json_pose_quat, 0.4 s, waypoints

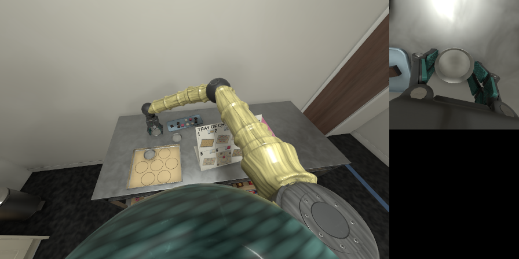R 834 37 828, 0 1 -100, 21 98 1, 77. Base. Head -20 50. Camera 122 -27 1625, 60 -22 -77, -34 -94 0
{"arm": {"position": [0.834, 0.037, 0.828], "rotation": [0.001, 0.107, 0.994, 0.005], "gripper": 0.077}, "base": [0.000, 0.000, 0.000], "head": [-0.349, 0.873]}

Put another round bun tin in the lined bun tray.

{"arm": {"position": [0.820, 0.036, 0.868], "rotation": [0.000, 0.107, 0.994, 0.001], "gripper": 0.073}, "head": [-0.347, 0.872]}
